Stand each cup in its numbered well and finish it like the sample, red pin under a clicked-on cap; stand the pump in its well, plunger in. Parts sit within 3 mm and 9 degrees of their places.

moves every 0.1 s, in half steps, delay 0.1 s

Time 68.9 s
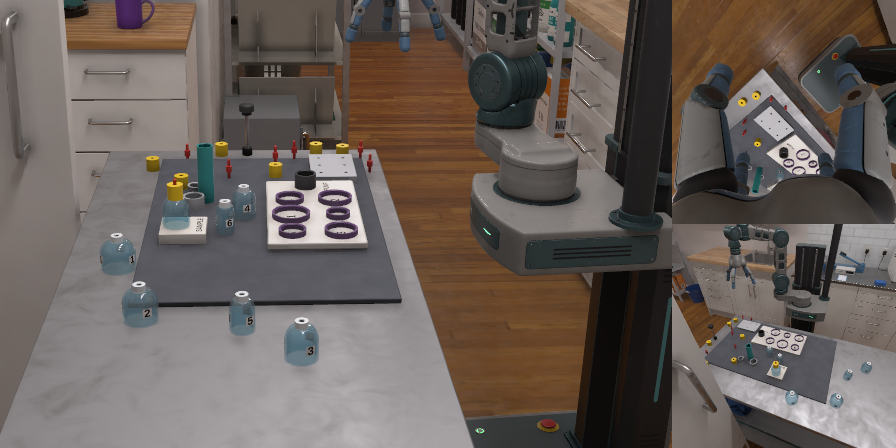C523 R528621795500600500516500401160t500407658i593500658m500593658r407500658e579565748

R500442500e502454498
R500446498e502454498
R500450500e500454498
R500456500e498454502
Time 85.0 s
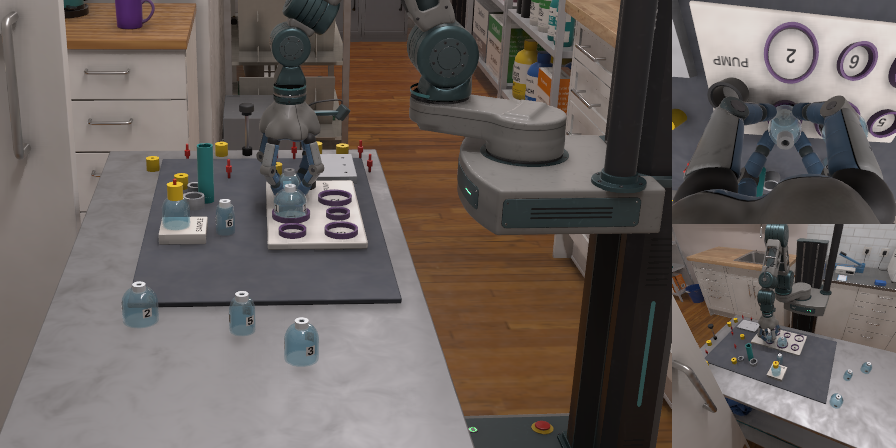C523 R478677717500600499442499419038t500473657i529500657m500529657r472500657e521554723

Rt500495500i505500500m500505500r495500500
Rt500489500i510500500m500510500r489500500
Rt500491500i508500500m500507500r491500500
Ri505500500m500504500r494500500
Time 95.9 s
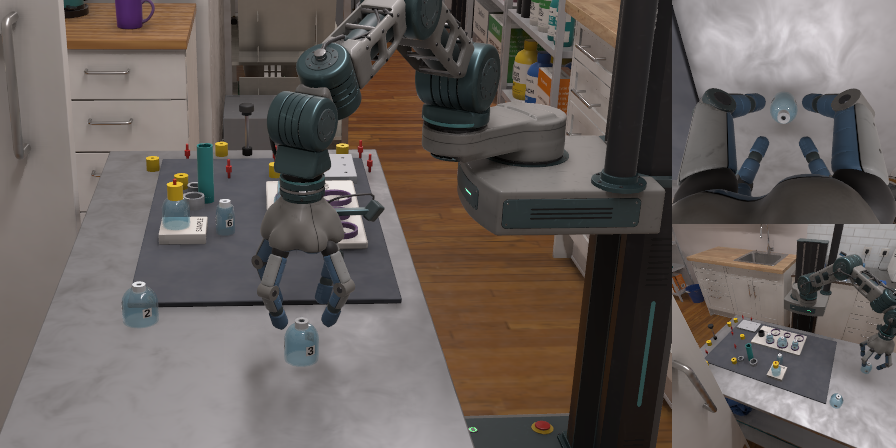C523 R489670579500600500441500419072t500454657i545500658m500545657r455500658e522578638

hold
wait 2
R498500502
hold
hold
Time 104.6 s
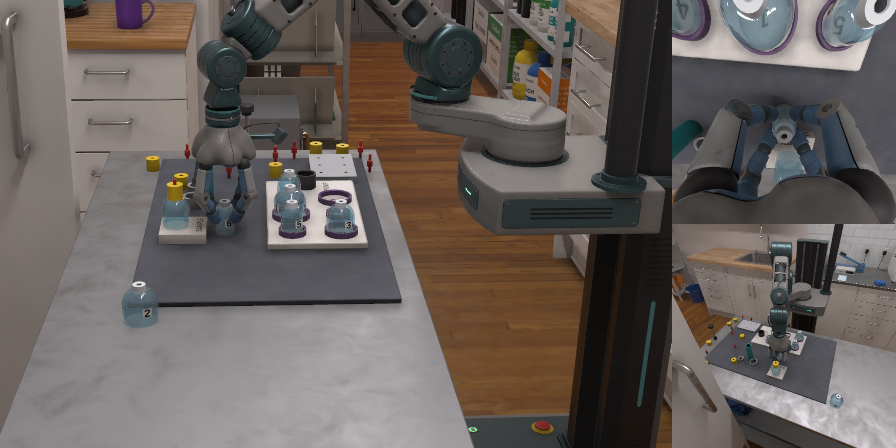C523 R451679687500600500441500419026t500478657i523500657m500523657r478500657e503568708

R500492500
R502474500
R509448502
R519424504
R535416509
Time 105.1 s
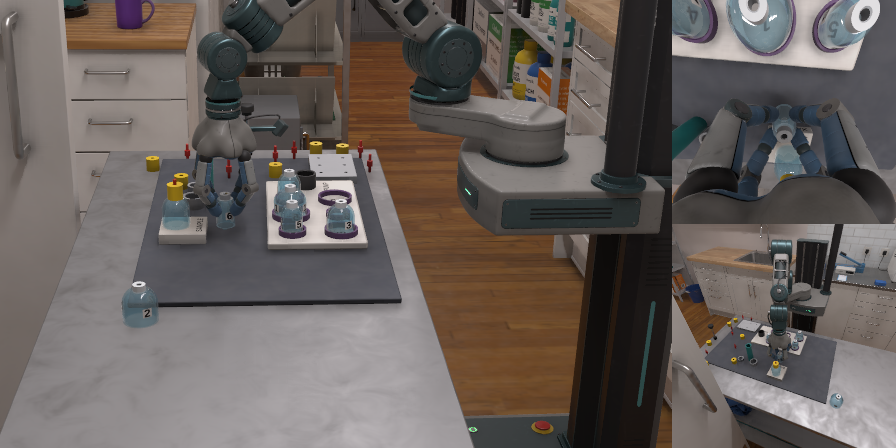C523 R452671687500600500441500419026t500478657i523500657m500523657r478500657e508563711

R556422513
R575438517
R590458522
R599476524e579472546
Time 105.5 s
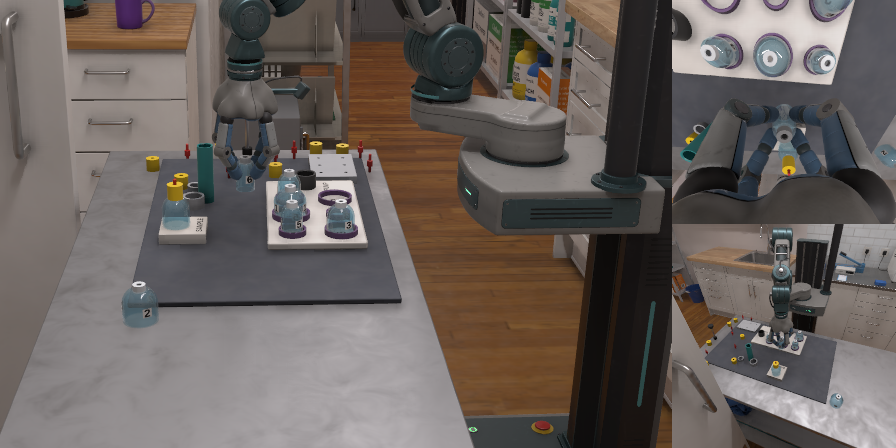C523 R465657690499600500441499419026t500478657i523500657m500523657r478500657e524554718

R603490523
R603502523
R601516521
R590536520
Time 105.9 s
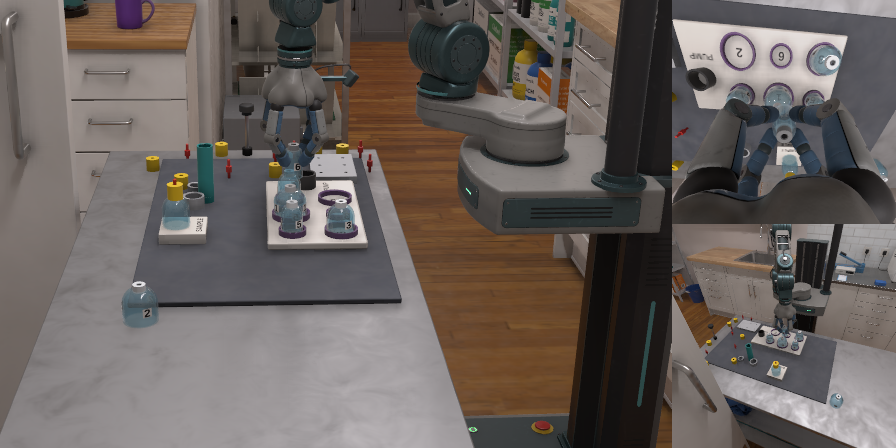C523 R486655695499600500441499419026t500478657i523500657m500523657r478500657e540550727

R576554519
R552562513e499506504
R528556506e483510496
R511538504e482510492
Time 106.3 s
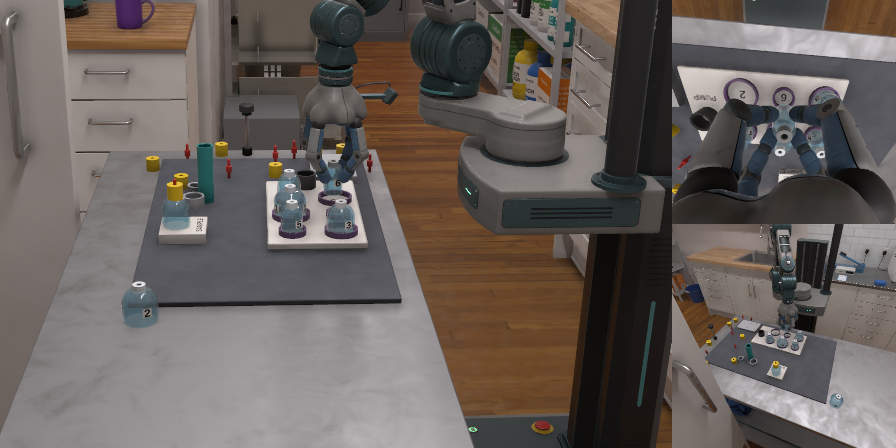C523 R500666698499600500441500419026t500478657i523500657m500523657r478500657e541551728

R502516500
hold
hold
hold
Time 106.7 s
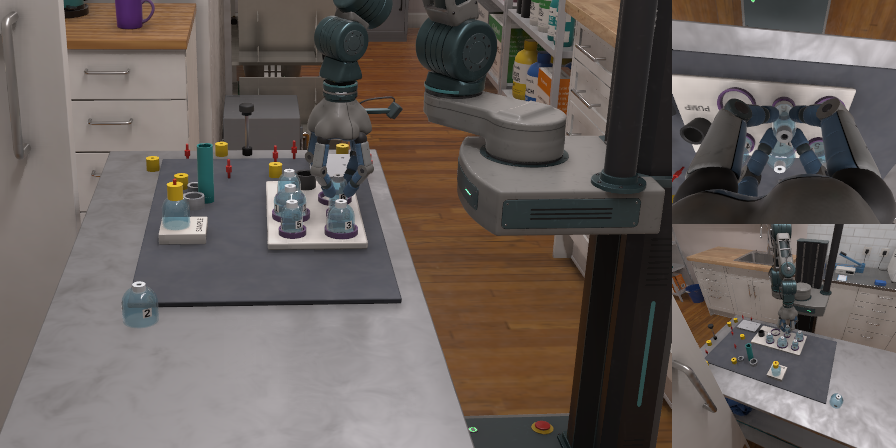C523 R500670698500600500441500419026t500478657i523500657m500523657r478500657e540552727

R498510500
R500520500
R500522500
R500518502t500508497i487500494m500487494r513500494e494508499
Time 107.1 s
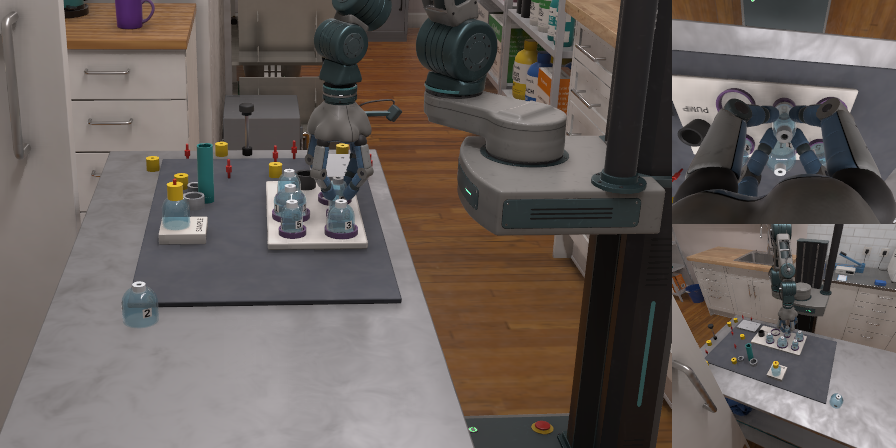C523 R500672698500600500441500419026t500478657i523500657m500523657r478500657e538552726

R500512502t500503499i496500498m500495498r505500498
R502506502t500499500i501500500m500501500r499500500
R500502498t500497500i503500500m500503500r497500500
Rt500495500i505500500m500505500r495500500
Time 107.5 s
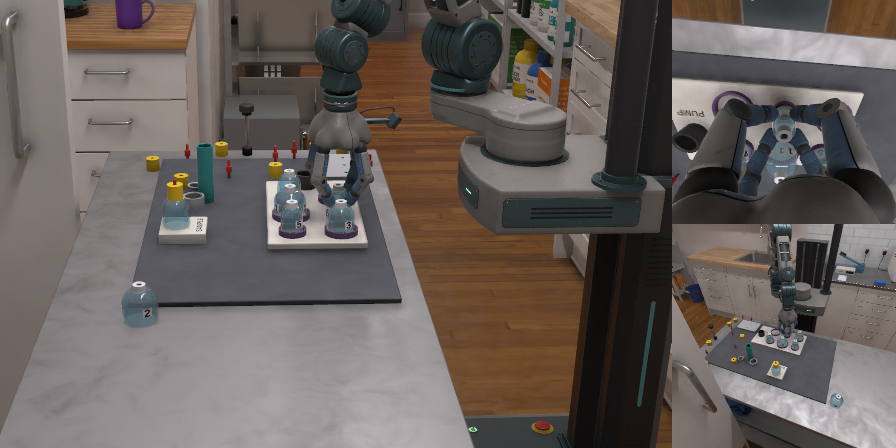C523 R500675698500600500441500419029t500476657i524500657m500524657r476500658e537554726

Rt500490500i510500500m500510500r490500500
Rt500492500i508500500m500508500
Rr494500500
Rt500499500r498500500
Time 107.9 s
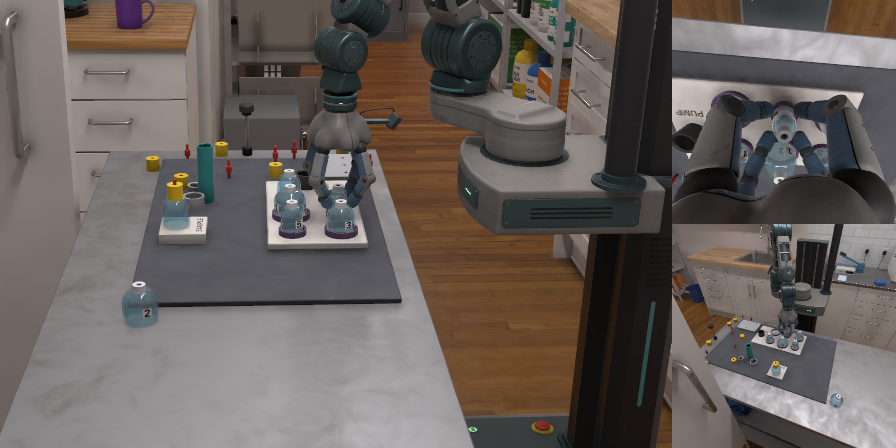C523 R500675698500600500441500419047t500467657i533500657m500533657r467500658e537554726

R500490500
R500472500
R497454497
R492446491500498502500
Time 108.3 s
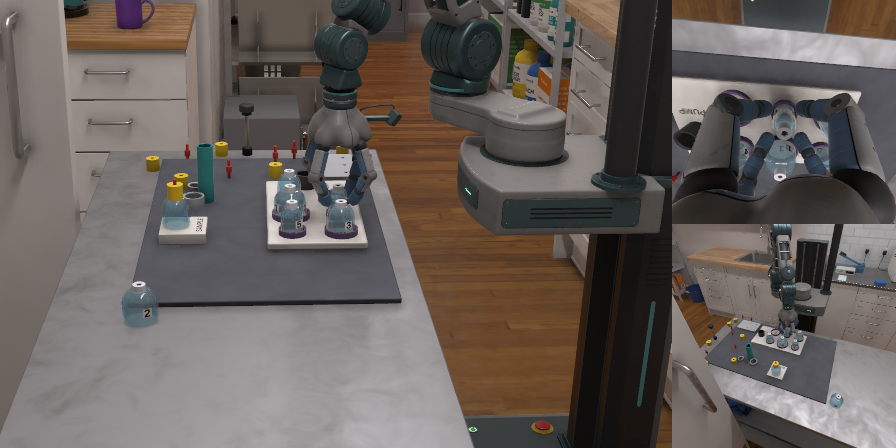C523 R500671698500600500441500419048t500467657i534500657m500534657r466500658e541552728

R478452472498496502500
R458466446498494502500
R441480427500492502500t500488500i512500500m500512500r488500500
R433490416500492502500t500485500i514500500m500514500r486500500
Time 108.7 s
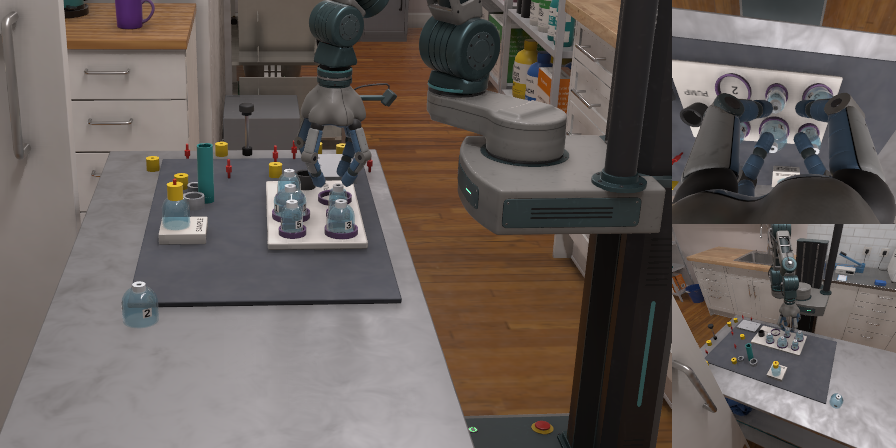C523 R494662690498600499444498417049t500466657i534500657m500534657r466500658e538552725

R433496414498490502500t500488500
R433498414497488505500i506500500
R433498414497488505500
R433498414499488506500m500501500r499500500
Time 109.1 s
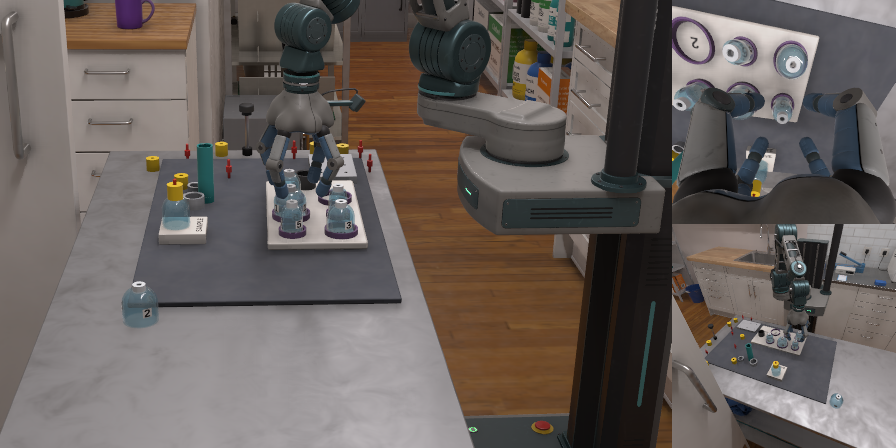C523 R480661672497600498450497413076t500453657i547500657m500547657r453500658e526556711

R433498414499488506500
R433498414497488507500
R433498414497488507500
R433498414497486507500
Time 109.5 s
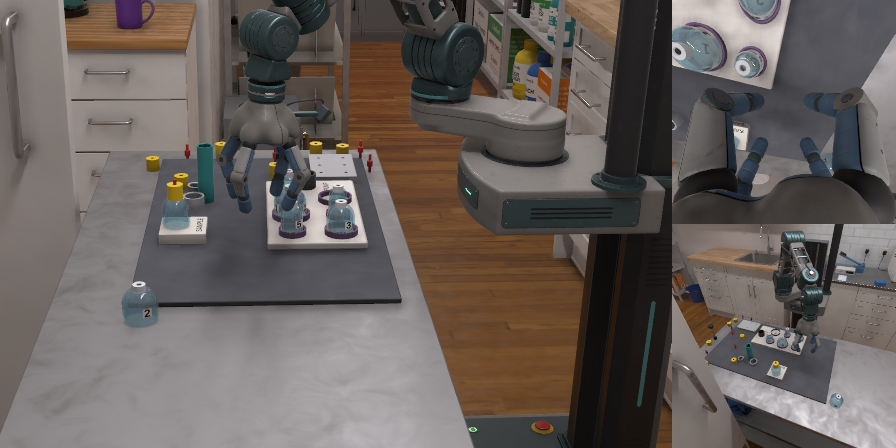C523 R467660656494600497457495410076t500452657i547500657m500547657r453500658e518561701

R432498412497486505500
R433498414497488505500
R431498415497488507500
R431498415497488507500
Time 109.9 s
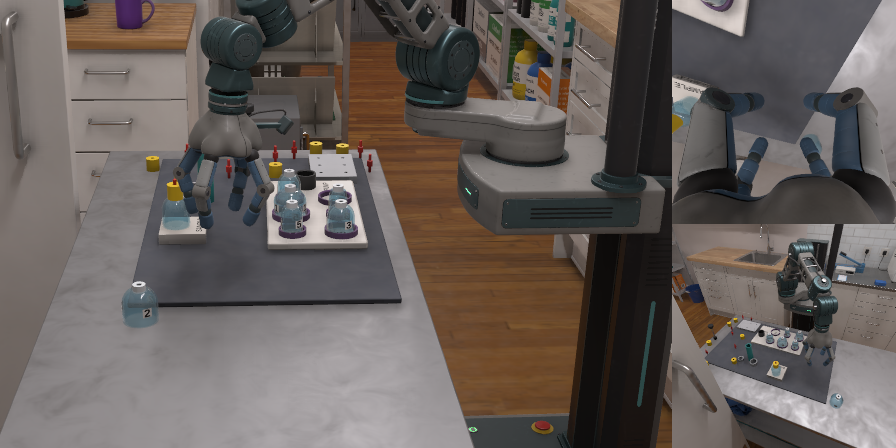C523 R452660636492600495468493406076t500452657i547500657m500547657r452500658e506571683

R433500414497488507500
R433502414497490507500
R433512416497490507500
R436526420499490504500
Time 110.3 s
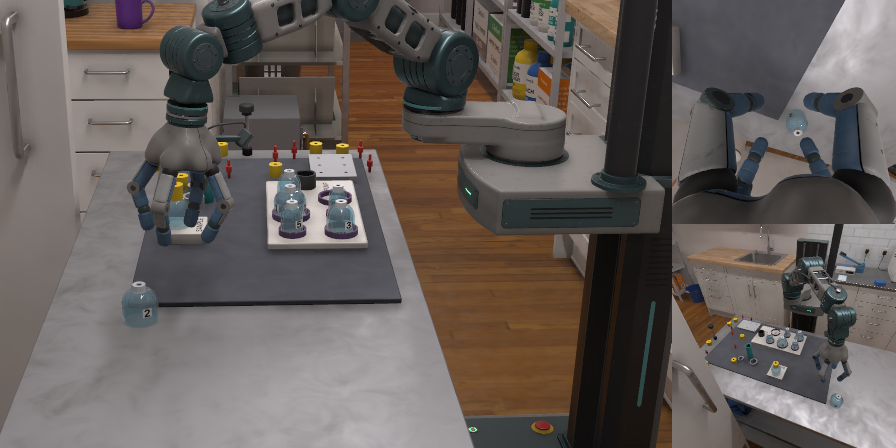C523 R437660618489599493476490403076t500452657i547500657m500547657r452500658e497585666

R449538435499492504500
R469544460
R484534483
R493518497498500502500
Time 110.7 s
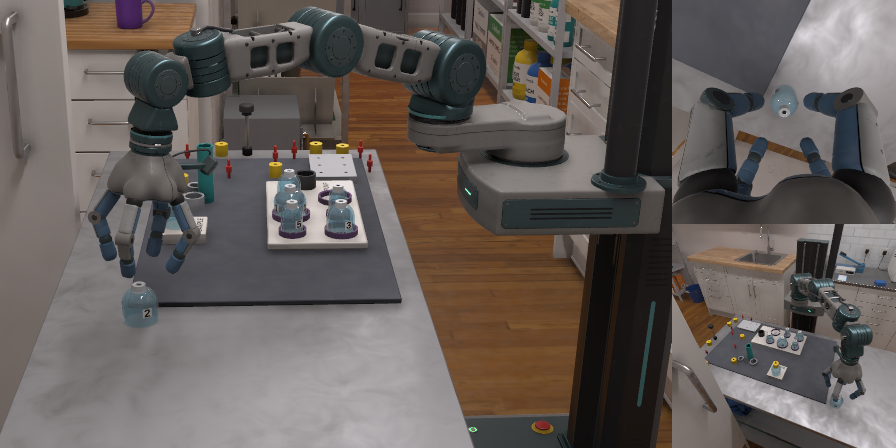C523 R429668606488599492480490402076t500452657i547500657m500547657r452500658e493600655

hold
hold
hold
R498516500
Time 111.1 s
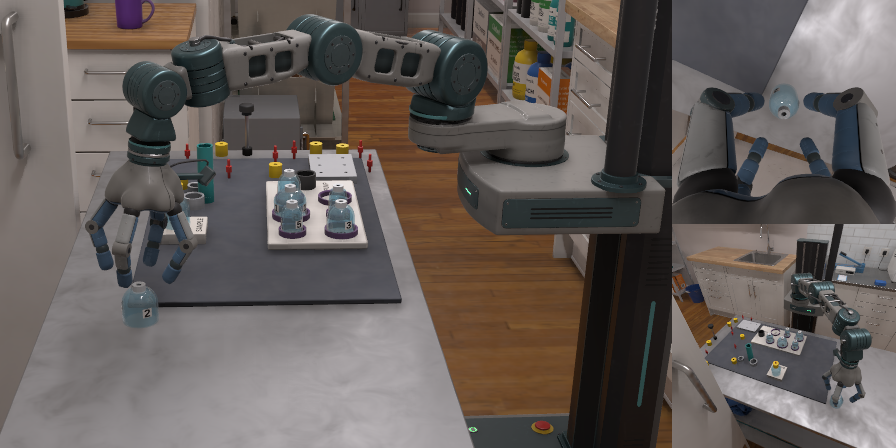C523 R428669606487599492481489402076t500452657i547500657m500547657r452500658e493599656

R500534500t500506500i494500500m500494500r506500500
R500548500t500512500i488500500m500488500r512500500
R500552500t500512500r512500500e497526503
R498544500t500512500i488500500m500488500r512500500
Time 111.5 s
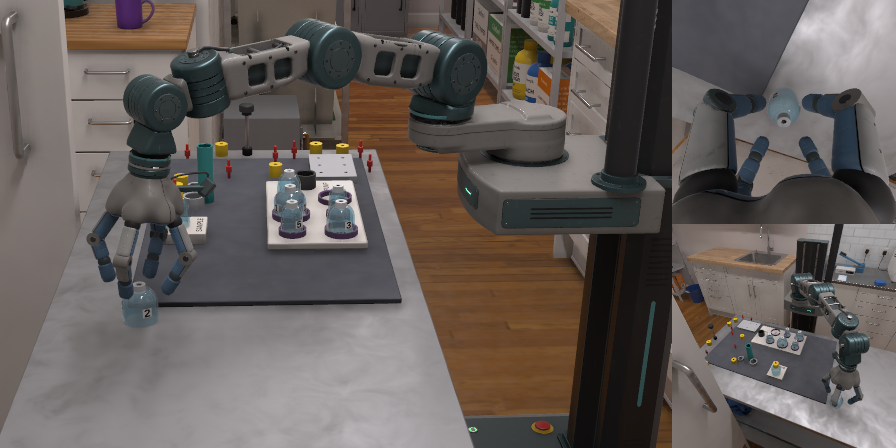C523 R428676606487599492481489402061t500461658i540500657m500540657r460500658e493603656

R500532502t500502499i497500499m500497499r503500499
R502518500t500505498i492500497m500491497r509500497
Rt500501500i499500500m500498500r503500500
Rt500506499i492500498m500491498r510500498
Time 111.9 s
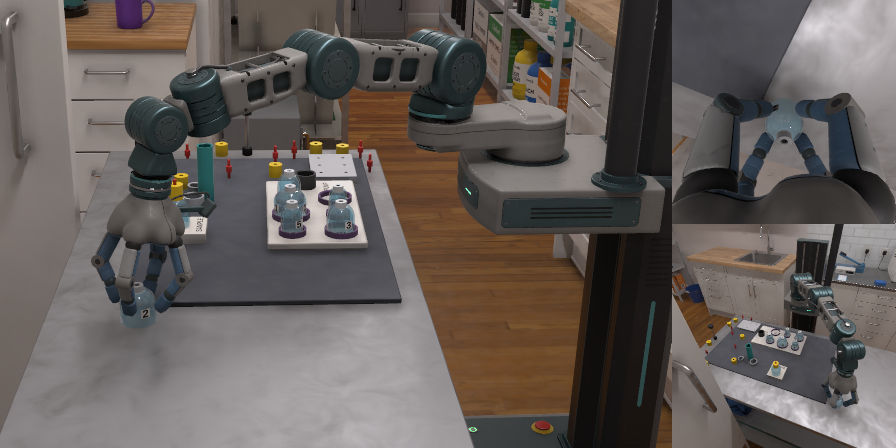C523 R428682606487599491481489403047t500467656i533500656m500534656r466500657e492605656

Rt500507499i491500498m500490498r511500497
Rt500507498i490500497m500489497r512500496
Rt500508497i489500496m500488496r513500495
Ri488500496m500487496r514500495
R500494502t500509497i487500496m500486495r515500495
R503474505t500510496i486500495m500484494r516500494
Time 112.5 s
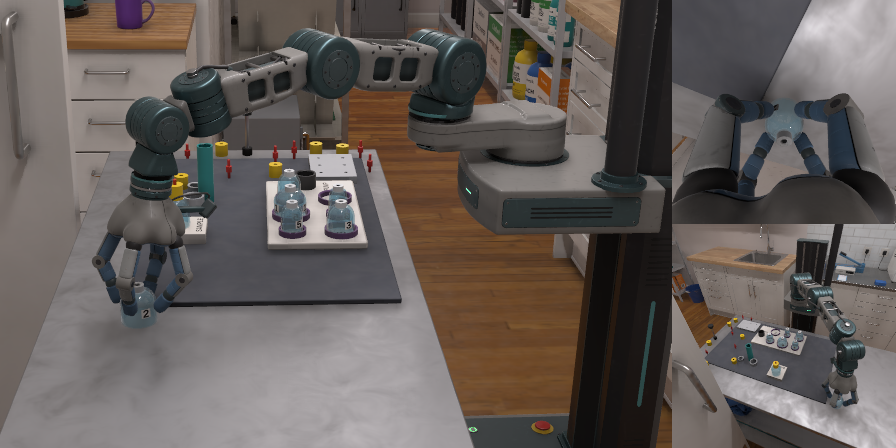C523 R428681606487599491481489403045t500469657i532500657m500533657r467500657e492605656

R513452522500502500500i485500494m500484494r517500493
R530440547500506500500t500511496i484500494r515500494
R544440570500506500500
R552450583500506498500t500507498i490500496m500491497r510500496
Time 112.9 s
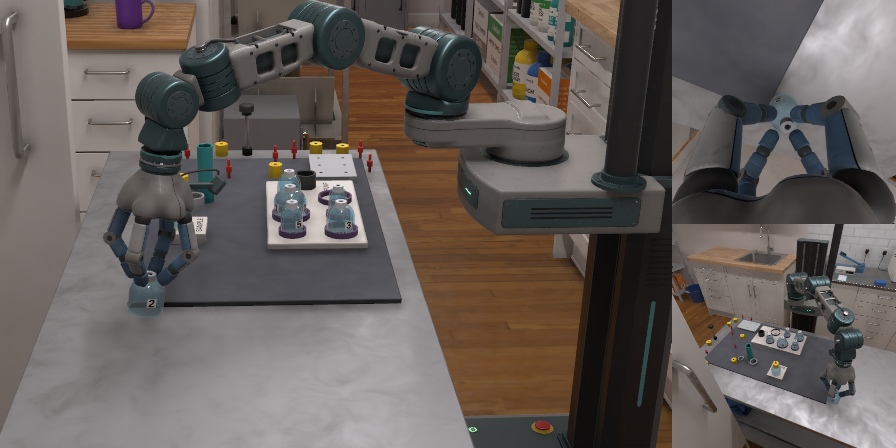C523 R433671615486599492478489403022t500478653i519500652m500519652r482500652e496590666

R558462588502508498500t500492504i511500505m500510505r489500505
R558470592502510498500i513500506m500512506r487500506e542434583
R560476591502510498500
R559478594500510498500
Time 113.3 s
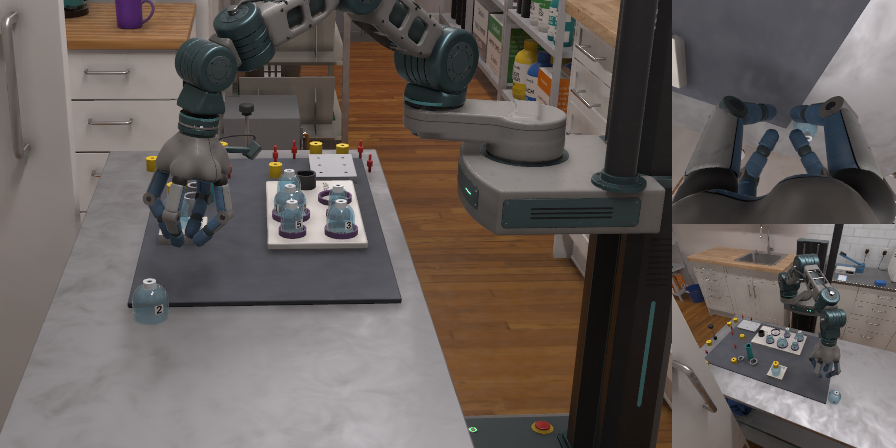C523 R444665631485599493472489405035t500472657i526500656m500526656r474500656e503577679

R561480593500510498500i502500501
R561482593502510498500r499500501
R561482593502510498500
R560480591502510498500
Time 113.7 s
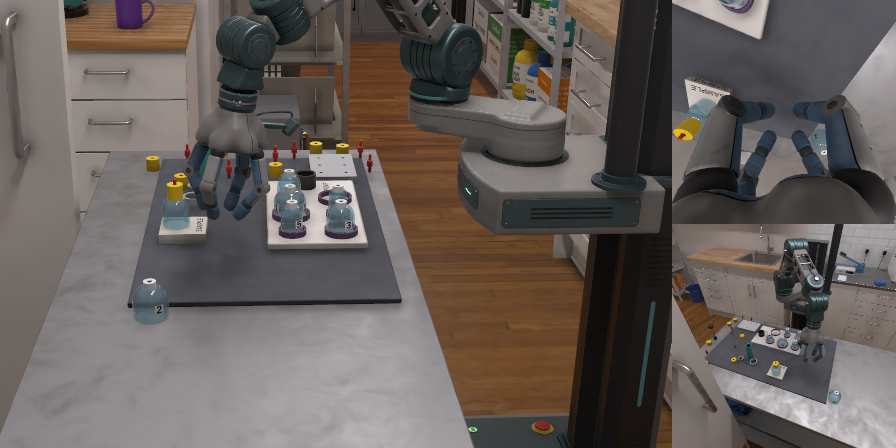C523 R458660653485599494465488407039t500471657i529500657m500529657r471500657e516563700

R558480592502510498500
R558482592502512498500
R558482592500512498500
R559484594500510498500
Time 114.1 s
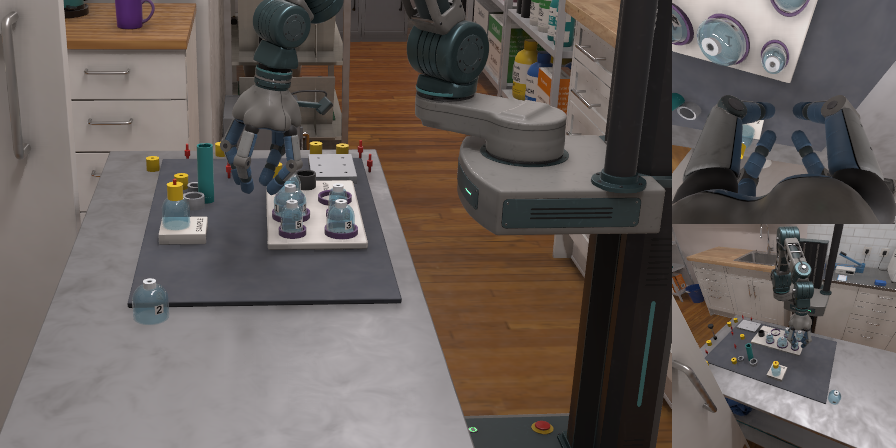C523 R468657670484599495458489410039t500471657i529500657m500529657r471500658e525557711

R559486594502510498500
R561490593502510498500
R560494591502510498500
R559500594500510498500
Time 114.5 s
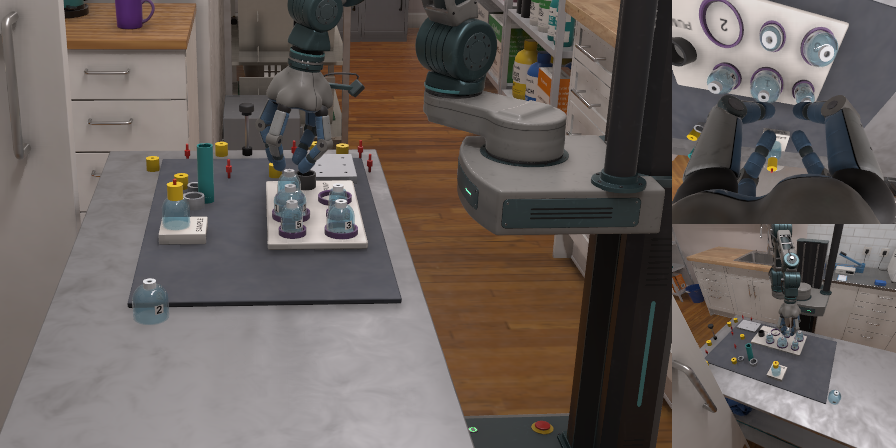C523 R483654692484599496451489414039t500471657i529500657m500529657r471500658e543551730

R558510592500510498500
R558520590502508498500
R552536583502508498500
R546554572502508498500e523504522
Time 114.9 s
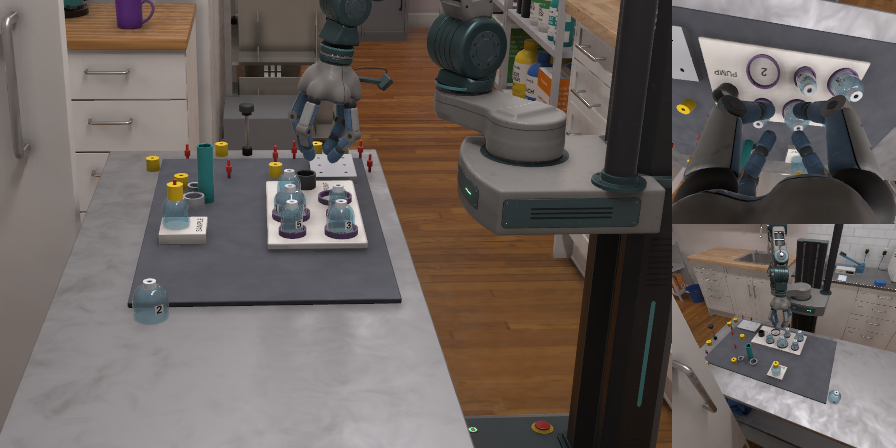C523 R494658711484599497446489417039t500471657i529500657m500529657r471500658e555550740

R534564552500506500500e502510508
R518560529500504500500
R506542509
hold
